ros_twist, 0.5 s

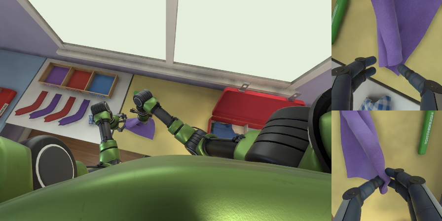R 386 82 148, 23 -7 -97, 92 -30 24, 0, tips 0 -10 145, 12 5 147, -12 5 147. L 382 252 89, 26 -29 -92, -95 6 -29, 39, tips 0 29 145, 12 -28 146, -12 -28 146. Base. Head -6 69. Camera 88 -4 1001, 36 -4 -93, -10 -100 0

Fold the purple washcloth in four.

right_twist: {linear: {x: 0.000, y: 0.000, z: 0.000}, angular: {x: 0.00, y: 0.00, z: 0.00}}
right_gripper: {position: 0.000}
right_thumb: {thumb_x: 0.000, thumb_y: 0.000, thumb_z: 0.000}
right_index: {index_x: 0.000, index_y: 0.000, index_z: 0.000}
right_middle: {middle_x: 0.000, middle_y: 0.000, middle_z: 0.000}
left_twist: {linear: {x: -0.020, y: 0.029, z: -0.014}, angular: {x: 0.12, y: 0.06, z: -0.15}}
left_gripper: {position: 0.039}
left_thumb: {thumb_x: 0.000, thumb_y: 0.000, thumb_z: 0.000}
left_index: {index_x: 0.000, index_y: 0.000, index_z: 0.000}
left_middle: {middle_x: 0.000, middle_y: 0.000, middle_z: 0.000}
cmd_vel: {linear: {x: 0.000, y: 0.000}, angular: {z: 0.000}}
head: {pan: 0.00, tilt: 0.00}
